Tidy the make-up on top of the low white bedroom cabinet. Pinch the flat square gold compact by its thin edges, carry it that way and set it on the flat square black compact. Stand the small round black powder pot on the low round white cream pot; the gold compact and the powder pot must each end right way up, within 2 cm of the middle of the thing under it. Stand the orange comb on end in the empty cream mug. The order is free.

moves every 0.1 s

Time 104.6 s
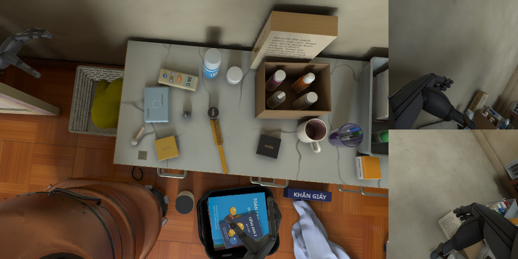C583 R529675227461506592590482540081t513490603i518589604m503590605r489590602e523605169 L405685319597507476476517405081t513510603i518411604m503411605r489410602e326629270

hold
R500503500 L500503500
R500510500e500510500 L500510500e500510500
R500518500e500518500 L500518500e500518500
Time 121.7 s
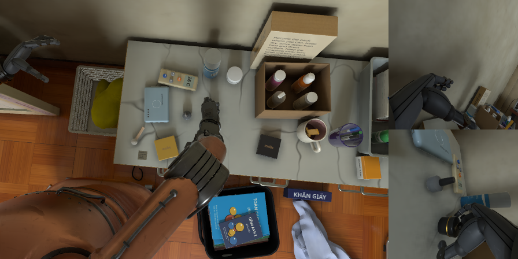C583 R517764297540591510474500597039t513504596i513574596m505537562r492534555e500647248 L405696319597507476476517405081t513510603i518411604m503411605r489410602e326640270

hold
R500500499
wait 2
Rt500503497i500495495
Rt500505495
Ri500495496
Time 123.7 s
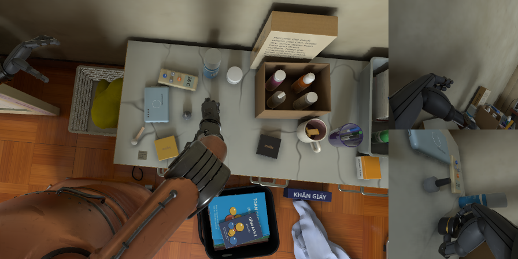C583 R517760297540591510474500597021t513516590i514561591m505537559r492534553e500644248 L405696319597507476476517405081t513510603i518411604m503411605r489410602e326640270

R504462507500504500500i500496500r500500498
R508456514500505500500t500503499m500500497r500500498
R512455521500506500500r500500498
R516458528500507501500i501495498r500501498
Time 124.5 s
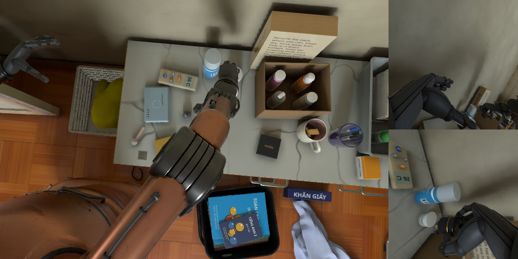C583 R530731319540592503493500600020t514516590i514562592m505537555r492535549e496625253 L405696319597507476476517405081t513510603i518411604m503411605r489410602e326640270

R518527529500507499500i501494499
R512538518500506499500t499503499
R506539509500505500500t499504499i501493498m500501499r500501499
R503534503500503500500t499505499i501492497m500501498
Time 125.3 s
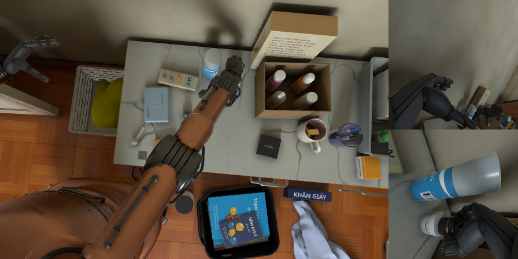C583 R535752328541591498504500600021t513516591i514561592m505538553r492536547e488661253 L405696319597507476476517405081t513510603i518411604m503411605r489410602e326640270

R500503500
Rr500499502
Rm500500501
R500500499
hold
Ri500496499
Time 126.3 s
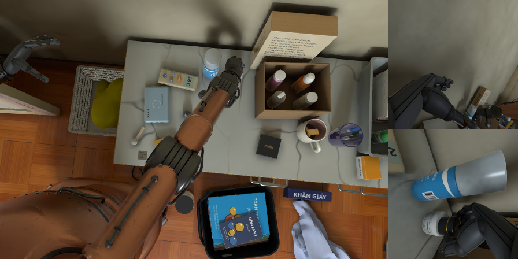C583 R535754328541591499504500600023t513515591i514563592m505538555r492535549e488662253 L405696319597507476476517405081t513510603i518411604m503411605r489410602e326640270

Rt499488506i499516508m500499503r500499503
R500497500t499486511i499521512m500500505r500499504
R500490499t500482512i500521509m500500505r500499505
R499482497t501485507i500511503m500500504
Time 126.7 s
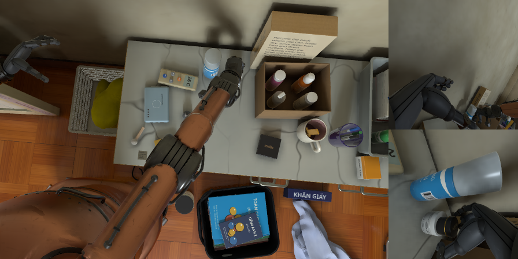C583 R535752328541591499504500600049t513499601i513585603m505537559r492534553e488658254 L405696319597507476476517405081t513510603i518411604m503411605r489410602e326640270

R497472491t501491502m500499503r500500502
R495467480500499500500t500496499r500500501
R491473466500498499500r500500501
R486485454500496498500e509453495 Le499500500
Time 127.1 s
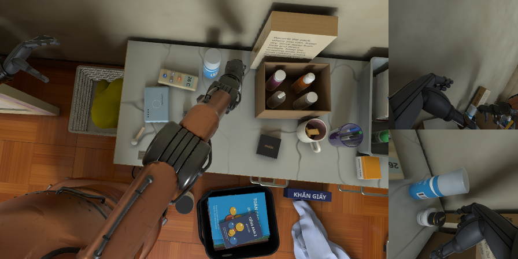C583 R533740319542591500502499600060t513490603i513589603m505536562r492534555e491635256 L405696319597507476476517405081t513510603i518411604m503411605r489410602e326640270

R478495451499495497500e505466495
R470501453499495496500
R464504458500494496500
R460507460500494496500
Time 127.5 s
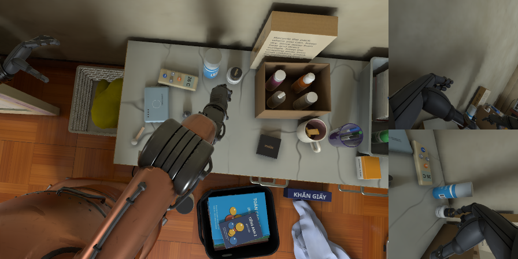C583 R522739299547588504494499600061t513490603i513589603m505536562r492534555e491624256 L405696319597507476476517405081t513510603i518411604m503411605r489410602e326640270

R457506464500494496500
R455506467500494496500
R454507469500495495500
R454508470500495495500
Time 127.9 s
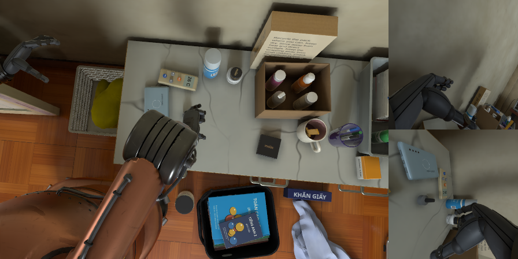C583 R505741286551585508486499599061t513490603i513589603m505536562r492534555e484625260 L405696319597507476476517405081t513510603i518411604m503411605r489410602e326640270

R454510470500494496500
R456512472500494496500
R460514474501495496500
R467514478501496497500
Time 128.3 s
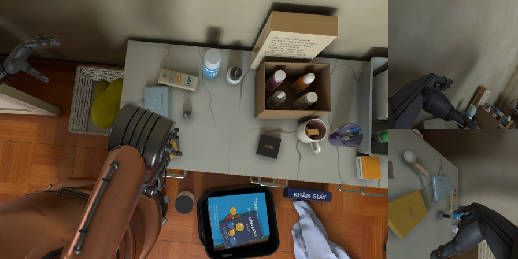C583 R484746272557581514477499597061t513490603i513589603m505536562r492534555e475636265 L405696319597507476476517405081t513510603i518411604m503411605r489410602e326640270

R475515483500497498500
R483514488
R491509493
R497504497500500500500
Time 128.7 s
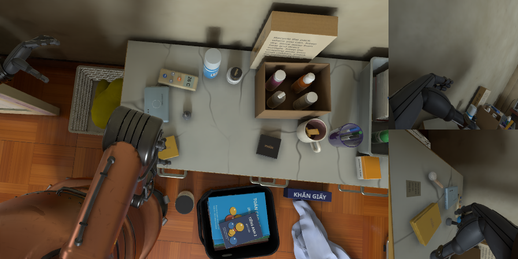C583 R477751266558580515474500597061t513490603i513589603m505536562r492534555e471645265 L405696319597507476476517405081t513510603i518411604m503411605r489410602e326640270

hold
R500500500
hold
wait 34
R501510501e503508498
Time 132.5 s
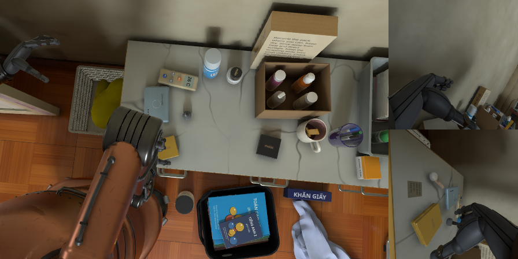C583 R476752266558580516474500597061t513490603i513589603m505536562r492534555e471645265 L405696319597507476476517405081t513510603i518411604m503411605r489410602e326640270

R502520502e503518496
R502525501
R501524500
R500518500
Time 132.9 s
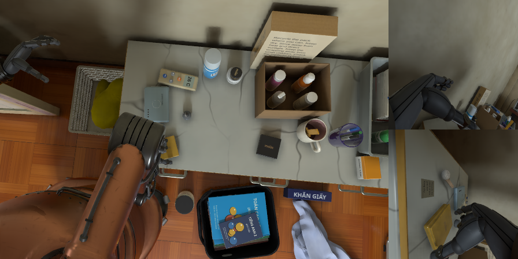C583 R477762267558580516474500597061t513490603i513589603m505536562r492534555e471654264 L405696319597507476476517405081t513510603i518411604m503411605r489410602e326640270

R500512499
R500506500
R500503500
hold
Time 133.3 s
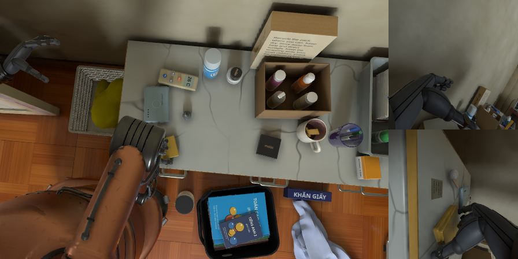C583 R477765267558580516474500597061t513490603i513589603m505536562r492534555e471657263 L405696319597507476476517405081t513510603i518411604m503411605r489410602e326640270

hold
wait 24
Rt500505501i500494501
Rt500511498i500489498
Rt500510497i500489496
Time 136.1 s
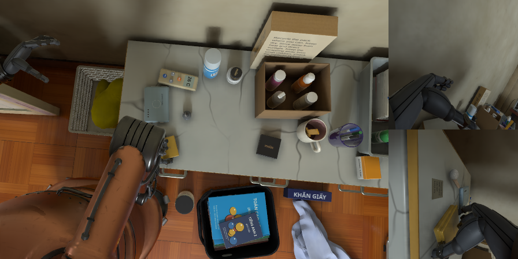C583 R477765267558580516474500597050t512496603i513580603m505536562r492534555e471657263 L405696319597507476476517405081t513510603i518411604m503411605r489410602e326640270

Rt500509495i500493494
Ri500497497
Rt500506503i500493503
Rt500511504i501486504m500500498r500500498
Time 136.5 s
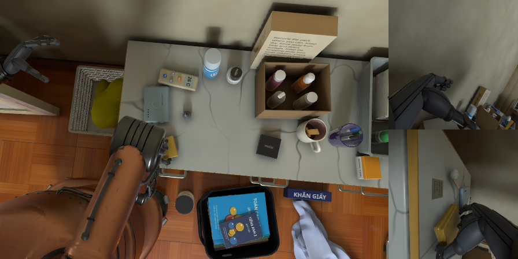C583 R477765267558580516474500597045t513500601i513579601m505536562r492534555e471657263 L405696319597507476476517405081t513510603i518411604m503411605r489410602e326640270

Rt500515504i501482502m500500497
R500498500t501517501r500500497
R504492500t502518499i501484498m500500497
R510484500500501500500m500500497r500500498
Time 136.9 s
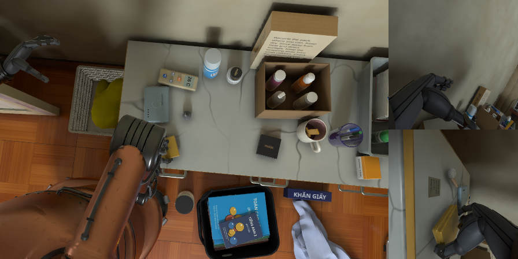C583 R478763267558580515474500597044t513500603i513577602m505536558r492534552e471656263 L405696319597507476476517405081t513510603i518411604m503411605r489410602e326640270

R523481500500503500500r500500498
R536482500500506500500t500516499m500500497r500500498
R546485500500509500500t499514499r500500498
R552489501500510500500
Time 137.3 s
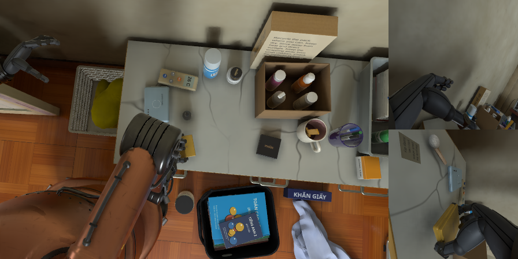C583 R495756267559580509484500599043t514502603i513579601m505536555r492534550e479647262 L405696319597507476476517405081t513510603i518411604m503411605r489410602e326640270

R555492501500510499500m500501498r500500498
R555495501500510499500
R555497501500510500500
R555498501500510500500t499514498m500501499r500501499
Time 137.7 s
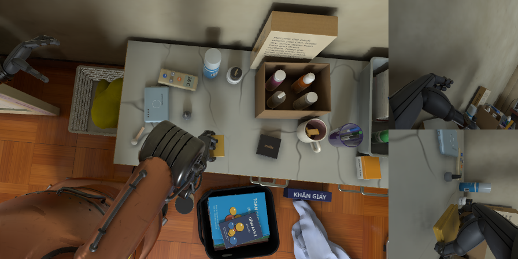C583 R519754268560580500500500600043t513502603i513579601m505537553r492534548e489642257 L405696319597507476476517405081t513510603i518411604m503411605r489410602e326640270

R555498501500510500500
R554500501500510500500
R555501501500511500500
R554502500500510500500t499513498r500501499
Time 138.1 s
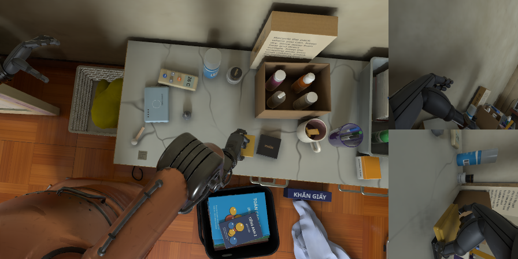C583 R543755268559580491515500599043t513503603i513580601m505538553r492535548e497642252 L405696319597507476476517405081t513510603i518411604m503411605r489410602e326640270

R548504500500509500500
R541506500500507500500
R532508501500505500500
R524509500
